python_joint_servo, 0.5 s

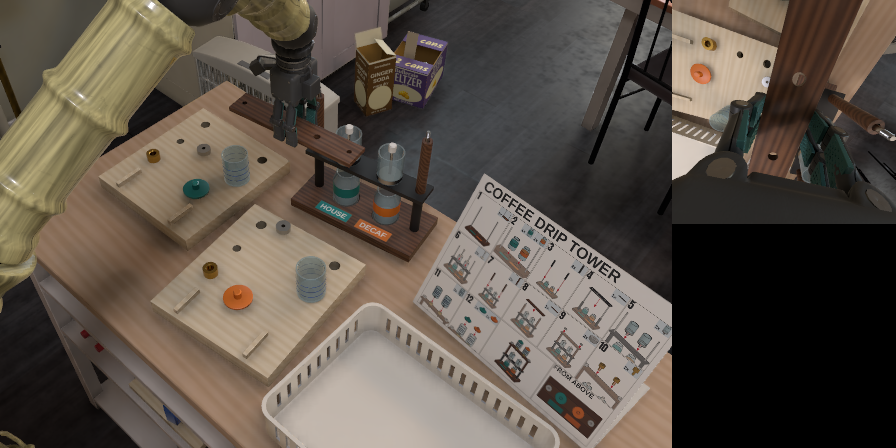R joints 137 26 7 93 -32 -48 -67, 790 -395 1154, 0 0 -100, 97 -23 0, 54. Torso joints 816. Base. Camera -210 -840 2089, 63 22 -75, 35 -94 2
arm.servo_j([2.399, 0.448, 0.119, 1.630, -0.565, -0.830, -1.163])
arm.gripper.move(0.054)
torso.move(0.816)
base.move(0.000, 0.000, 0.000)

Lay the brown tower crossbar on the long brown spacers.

arm.servo_j([2.333, 0.526, 0.144, 1.317, -0.543, -1.047, -1.363])
arm.gripper.move(0.040)
